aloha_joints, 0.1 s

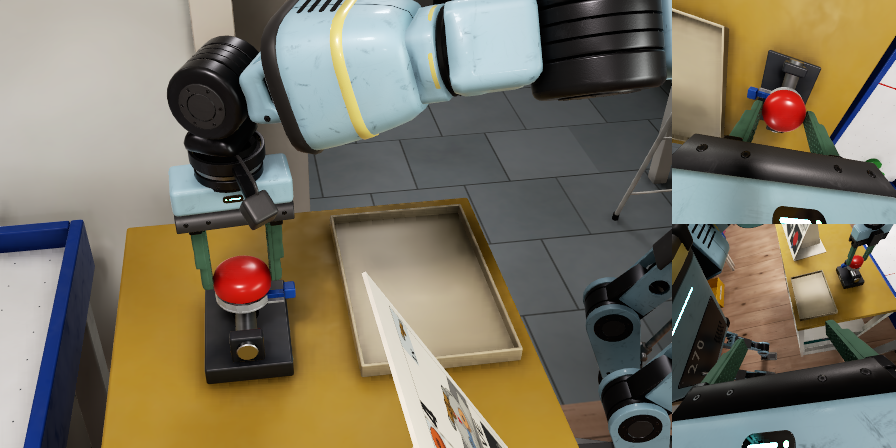R joints 98 28 -37 114 -69 90 -16, 382 -39 1194, -16 74 -65, 97 23 2, 110. L joints -48 141 49 60 -62 73 119, 620 407 947, -1 0 -100, 96 29 -1, 58. Torso joints 429. Base. Camera 451 1025 1488, 9 -79 -61, -99 -10 -1
[-0.833, 2.468, 0.855, 1.041, -1.075, 1.282, 2.068, 0.53, 1.718, 0.494, -0.648, 1.985, -1.201, 1.564, -0.281, 1.00, 0.429, 0.000, 0.000, 0.000]

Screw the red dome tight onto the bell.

[-0.833, 2.468, 0.855, 1.041, -1.075, 1.282, 2.068, 0.44, 1.718, 0.494, -0.648, 1.985, -1.200, 1.564, -0.281, 1.00, 0.429, 0.000, 0.000, 0.000]
